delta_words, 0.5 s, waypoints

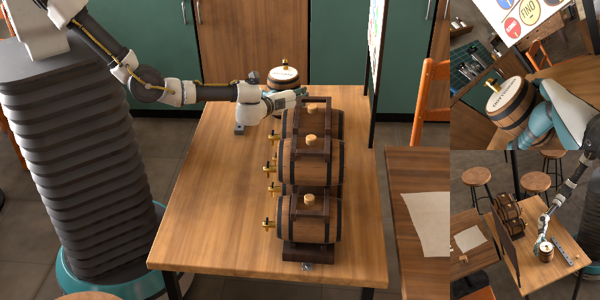R 114 832 1390, 7 31 95, 100 1 -8, 96, tips 15 -22 117, 21 115 118, 4 115 120, -13 116 116, -28 110 98. Base. Camera 918, -6 60 79, 100 10 0

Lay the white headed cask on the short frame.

R right 1 away 1t500504503i500495503m500495503r500495503l500491506 B500500500
